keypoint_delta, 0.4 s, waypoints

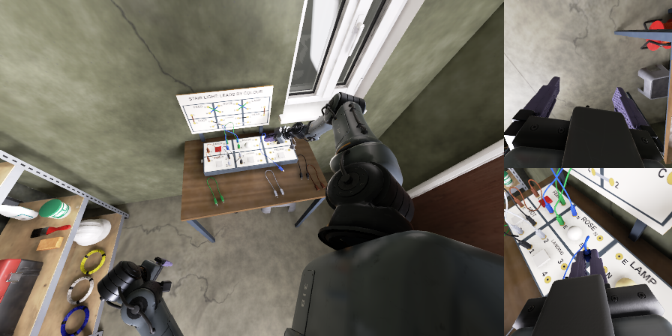R 92 752 696, -74 60 30, 37 0 93, 12. L -333 719 -8, 0 100 0, 36 0 93, 94. Base. Head -69 57. Camera 1669, 0 84 54, 100 0 0

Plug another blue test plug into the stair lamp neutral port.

R518533501511495540507495515 L501500500500501499500501499 B500500500 E500500
